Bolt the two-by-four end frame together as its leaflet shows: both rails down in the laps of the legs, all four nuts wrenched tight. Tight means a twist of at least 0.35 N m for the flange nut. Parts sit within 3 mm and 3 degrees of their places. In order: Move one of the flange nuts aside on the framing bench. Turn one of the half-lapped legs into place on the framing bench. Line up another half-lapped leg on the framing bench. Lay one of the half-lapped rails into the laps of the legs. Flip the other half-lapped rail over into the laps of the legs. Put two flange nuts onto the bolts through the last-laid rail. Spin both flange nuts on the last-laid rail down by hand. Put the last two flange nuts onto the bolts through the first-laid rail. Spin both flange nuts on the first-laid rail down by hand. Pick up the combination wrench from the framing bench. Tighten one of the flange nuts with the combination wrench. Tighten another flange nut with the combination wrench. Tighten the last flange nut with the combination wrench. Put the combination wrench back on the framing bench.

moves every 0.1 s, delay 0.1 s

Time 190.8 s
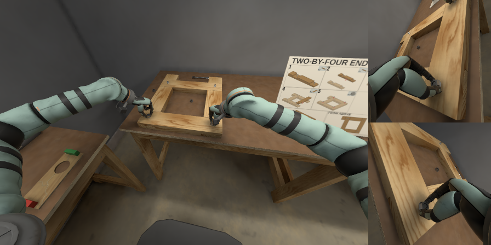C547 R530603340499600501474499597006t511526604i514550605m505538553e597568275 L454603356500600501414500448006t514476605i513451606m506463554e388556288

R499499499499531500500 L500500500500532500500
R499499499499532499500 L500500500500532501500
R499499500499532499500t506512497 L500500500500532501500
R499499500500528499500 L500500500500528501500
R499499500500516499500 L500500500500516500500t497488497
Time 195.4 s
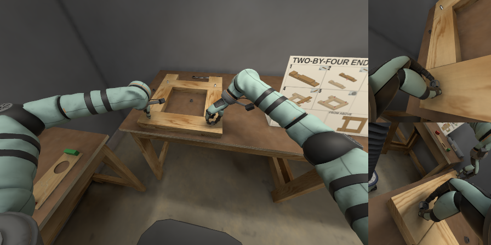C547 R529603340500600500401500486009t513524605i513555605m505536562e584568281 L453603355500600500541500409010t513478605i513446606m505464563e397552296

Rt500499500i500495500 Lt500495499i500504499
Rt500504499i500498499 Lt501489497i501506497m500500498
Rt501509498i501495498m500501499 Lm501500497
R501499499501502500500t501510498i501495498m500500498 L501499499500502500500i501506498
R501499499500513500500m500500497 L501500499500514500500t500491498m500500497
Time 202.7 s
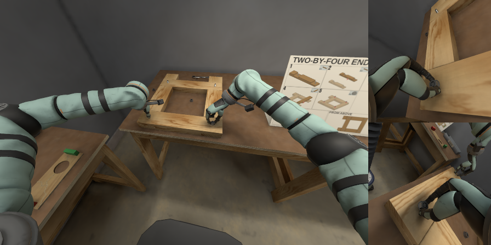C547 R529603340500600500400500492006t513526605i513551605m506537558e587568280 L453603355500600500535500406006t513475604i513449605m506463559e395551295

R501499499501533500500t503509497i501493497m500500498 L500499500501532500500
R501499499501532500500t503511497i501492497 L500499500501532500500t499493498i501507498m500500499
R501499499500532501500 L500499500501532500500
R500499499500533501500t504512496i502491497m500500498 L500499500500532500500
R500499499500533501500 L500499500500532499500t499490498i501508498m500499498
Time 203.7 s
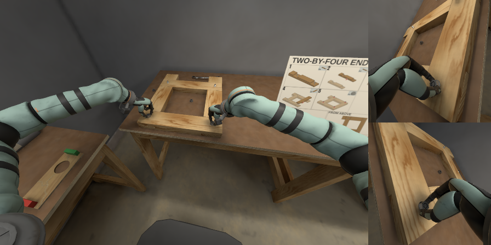C547 R530603340500600500467500594006t511526604i514551605m506538553e598565275 L453603356499600500421500439006t514475604i513450605m506462554e387553287

R499499499500533500500 L500499500500532500500
R499499499500533500500t506512497 L500500500500532500500
R499499499500532499500 L500500500500532500500
R498499499499532499500 L500500500500532500500
R498499500499528499500 L500500500500527500500
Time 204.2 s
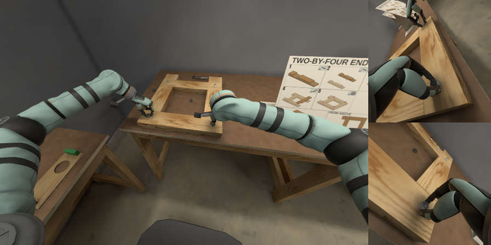C547 R530603340499600501529499596006t511526604i513551605m506538553e590562281 L454603356500600500400500496006t514475604i514450605m506462553e395560294

R498499500500515499500 L501500500500515500500
hold
hold
R500499500500500500500 L500499500
hold
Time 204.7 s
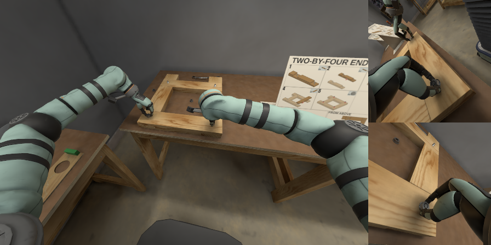C547 R530603340500600501552499585006t511526604i513551605m506538553e584560284 L454603356500600500402500521006t514475604i514450605m506462553e400561298

hold
hold
R500499500t506511497i501492498 Lt498490497
Rt503505499i500496499 Lt499495499i500505499
Rt499500500i500500499 Lt500501500i500499500
Rt499499500i500501500
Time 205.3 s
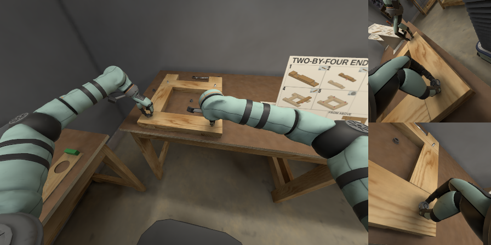C547 R530603340500600501552499585006t512526604i513552605m506538553e584560284 L454603356500600500402500521006t514475605i514449605m506462553e400561298

Rt500498500i500502500 Lt500502500i500499500
Rt501498500i500502500 Lt500502500i500498500
Rt501497500i500503500 Lt500503500i500497500
Rt501497500i500503500 Lt500504500i500497500
Rt501497499 L501498498t500502500i501497500
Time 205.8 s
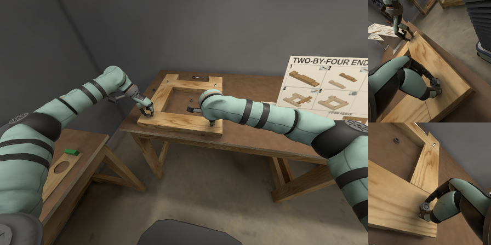C547 R530603340500600501552499585012t511522605i513555605m506538553e584560283 L454603355500600500402500521012t514478605i514445605m506462553e401561297

Rt501498500m500500501 Li500498500m500500502
Rt501499500i500501500m500499504 Lt499500500m500501505
R500498499500487500500t501500500i500502500m500498506 L501497499500487500500i499499500m500500505
R500497499499467500500m499499506 L500497499500467500500i499499500m499500505
R500497498500455500500m499500505 L500497499500456500500t499500500m499500505
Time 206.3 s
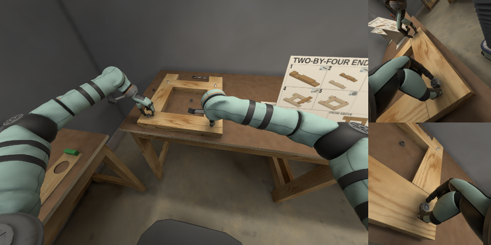C547 R530603340500600501545499589014t512520604i513557605m506537556e586560282 L454603355500600500401500513014t514480605i514443605m506463557e399560296

R501498498501451500500m500500504 L500497499500453500500
R501499499500450500500m500500502 L501497498501452499500m500500502
R501499500500450501500m500500501 L501498498501452499500
R500499500500451501500 L501499499500453499500
R501498500500451501500m500500501 L501499499500453499500
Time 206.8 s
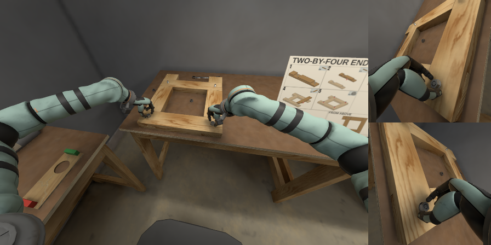C547 R530603340501600500449501586014t512520604i513558605m505536562e599566275 L453603356499600500434499425015t513480605i513442605m505463562e387553287

R500498499500451501500 L501499499500452500500
R500498499500451501500 L500498499500452500500
R500499499500451501500 L500498499501452500500
R499501499500451500500 L500500498500452501500
R499501498500463500500 L501500498500465501500
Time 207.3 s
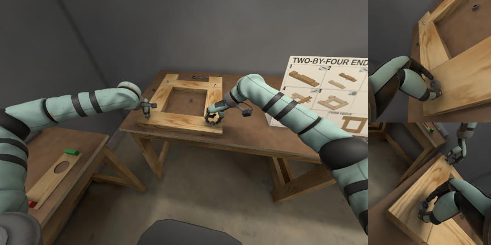C547 R530603340500600500400500509014t512520604i513558605m505536562e592568278 L453603356501600500520500402015t513480605i513442605m505463562e392551292

R500499498500484500500 L501499499500485502500
hold
hold
L501498498500500500500
hold
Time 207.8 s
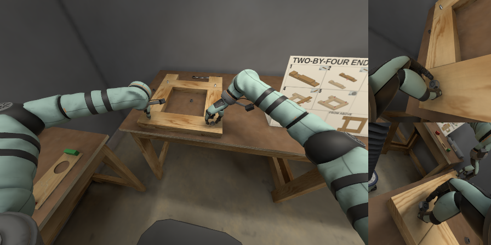C547 R529603340500600500401500485014t512520604i513558605m505536562e585567281 L453603355500600500541500409015t513480605i513442605m505463562e398551296

Rt500502500i499498500 L500499499t500496500i500503500
Rt500504500i499497500 Lt500494500i500504500
Ri500497500 Li500505500
Rt500504500i500496500 Lt500500499i500505500
Rt500503500i500496500 Lt500501499i500505500
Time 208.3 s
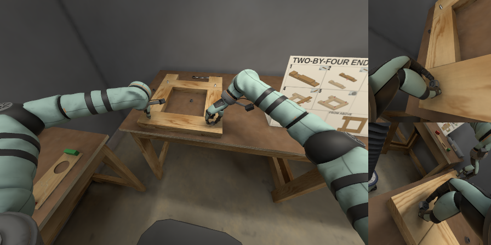C547 R529603340500600500401500485010t512523604i513556605m505536562e585567281 L453603355500600500541500409010t513477605i513446605m505463562e398551296

Rt500499500i500496500 Lt500498500i500501500
Ri500496500 Lt500492499i500504499
Rt501503499i501498499 Lt501487497i501508497m500500497
Rt501507499i501495499m500500498 Lt501486496i502510496
Rt501505499i501497499m500500497 Lt500490497i501508497
R500499499500503500500i500497499 L501500500500503500500t500493499i501504499m500500497
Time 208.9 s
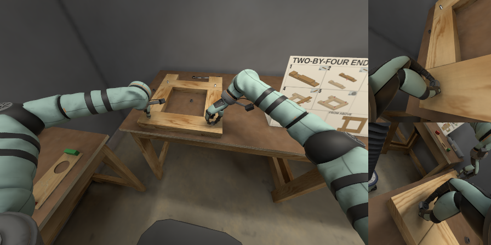C547 R529603340500600500401500486008t512524604i513552605m505536562e585567282 L453603355500600500541500409006t513475604i513449605m505463560e398551296

R500499499500515500500t500504499i500496499m500500497 L501500500500515500500t500492498i500505499
R501499499500526500500m500500497 L500499499500526500500t500493498i500503499m500500497
R501499499500531501500t501506499i501495499 L500499499501531500500
R501499499500532501500t502507498i501494498m500500497 L500500500501532500500
R501499499500532500500t503509498i501493498 L500500500501532500500e489497489
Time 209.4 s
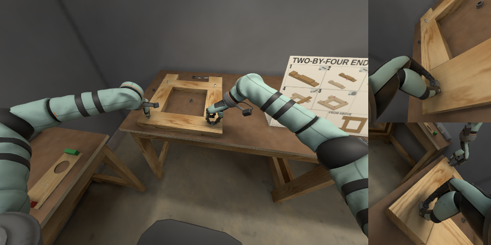C547 R529603340500600500401500513006t511525604i513551605m505536558e592568278 L453603356500600500516500401006t513475604i513449605m505463556e392552292

R500499499500532500500t503510498i501491497m500500497 L500499500500532500500
R500499499501532501500t503511498i501490497 L500499500500532500500
R500499499501532501500t503511497m500501498 L500499500501531499500
R500500499500532500500 L500499501501531499500
R500500499500532500500m500501499e497499503 L500500501500532500500
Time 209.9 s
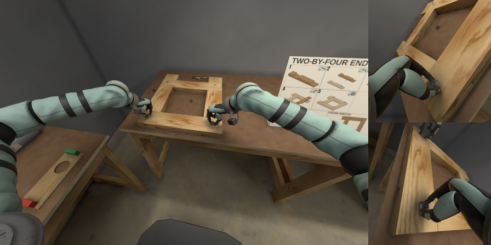C547 R530603340500600501431499573005t511526604i513551605m506537554e600566274 L453604356499600500451500413006t514475604i513449605m505463556e387551287

R500500499500531500500 L500499501500532500500
R500500499500532500500 L500499501501532499500
R499500500500532500500 L500500501501531499500
R499500499500532500500 L501500500500531500500t497493498i501504499m500500501
R500500499500532500500t505511497 L501500500500532500500
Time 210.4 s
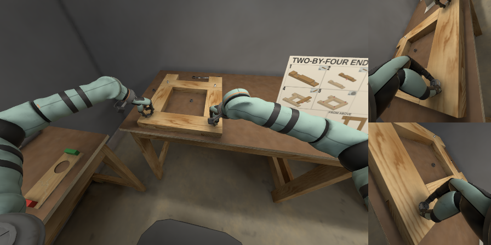C547 R530603340499600501486499599006t510526604i513551605m506538553e597563277 L453603356500600500410500456006t515475604i513449604m505463556e389555289

R499500500499532500500 L501500500500532500500
R499500500499532499500 L501500500500532500500
R499500499500529499500 L501500500500529500500
R499499500500517499500 L501500500501517500500
hold
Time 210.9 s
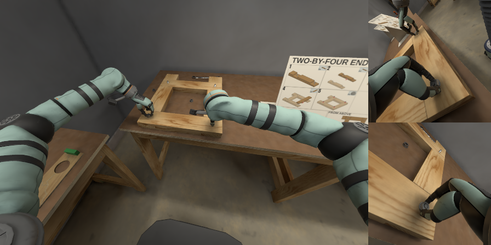C547 R530603340499600501544500590005t510526604i513551605m506538553e586560283 L454603356501600500401501513006t514475604i514449605m505463557e399560297

R499500500500501500500t506512497 L501500500500501501500
hold
hold
R500499500500500500500 L500499500
hold
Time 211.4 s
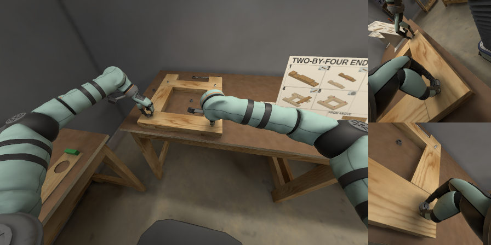C547 R530603340499600501549499587006t510526604i513550605m506538553e585559283 L454603356500600500402500518006t514475604i514449605m505463557e400560298

hold
Rt507512496i501492497 Lt498493498i501506498m500500499
Rt506510498i501493498 Lt498494499
Rt502504499i500497499 Lt499498500i500502500
Rt499500500i500501500 Lt500501500i500499500m500500501
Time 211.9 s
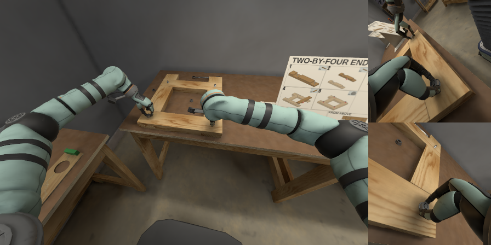C547 R530603340499600502549499587006t511526604i513550605m506538553e585559283 L454603356500600500402500518006t514474604i514449605m505463556e400560297

Rt500499500i500501500 Lt500501500i500498500m500500501
Rt500498500i500502500 Lt500502500i500498500
Rt501498500i500503500 Lt500503500i500498500
Rt501496500i500505500 Li500498500
Ri500503500
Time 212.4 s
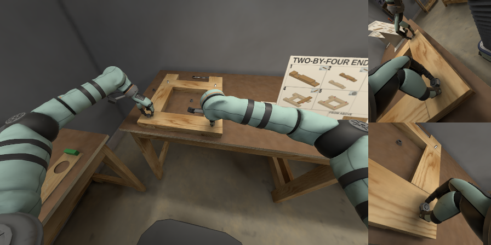C547 R530603340499600501549499587011t510522604i513554605m506538553e585559283 L454603356500600500402500518011t514477604i514445605m505463557e400560297

Rt501497500 L501498498
Rt501500500i500501500m500499502 Li500499500m500500501
R501498498500498500500i500502500m500499505 L501498498500498500500i499498500m500500503
R500498498499481499500t502501500m500499506 L501497499500482500500t499501500m500500504
R500497499499462499500m500500505 L500497500500463500500i499498500m500501503
R501497499500454500500m500500505 L500497499500455500500m500500503
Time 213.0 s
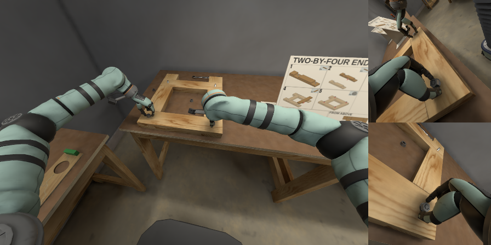C547 R530603339500600500537500593014t511520604i513557605m506536557e588560281 L454603355500600500400500506013t513478604i513443605m505463559e397559295

R502498498501452501500m500500502 L501497498501453499500
R502499499501451501500m500500502 L501497499501453499500t500501500
R501499500500451500500 L500498499500453499500
R501499500500451500500 L500499499500453499500
R501499500500452501500 L501498499500453499500
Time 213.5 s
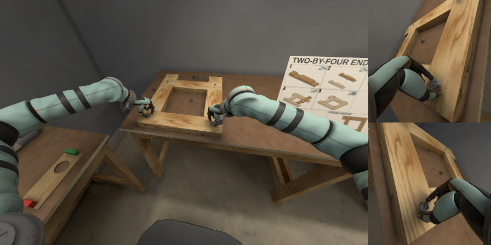C547 R530603340501600500450501586014t513520604i513558605m506536562e599565275 L453603356499600499433499426014t513480604i513442605m505463562e387551287

R500499500500452501500 L501498498500453500500
R500498499500452501500 L500498498501453501500
R500499499500452501500 L500499499501453501500
R499501499500454500500 L500500499500455501500
R499500498500470500500 L500500499500471501500
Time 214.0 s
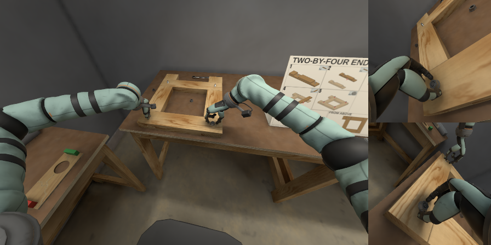C547 R530603340500600500402500521014t513520604i513558605m506536562e591567278 L453603355501600500508500400015t513480604i513442605m505463562e393550293

L501499499500490501500
L500498498500498501500i500499500
Lt501495499i501503499
Rt500502500 Lt501492499i501507499m500500497
Rt500504500i500497500 L501499499t500500501i500499501m500500501
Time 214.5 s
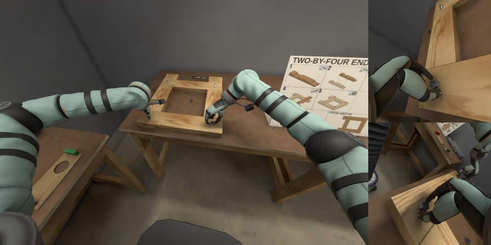C547 R529603340500600500401500485014t513520604i513558605m506536562e585566281 L453603356500600501541501409014t513479604i513442605m505463562e398551296

Rt500504500 Lt500502500i499501501m500500501
Rt500504500i500497500 Li499502501
Rt500499500i500497500
Ri500497500 Lt500501500i500505500
Ri500496500 Li501506500
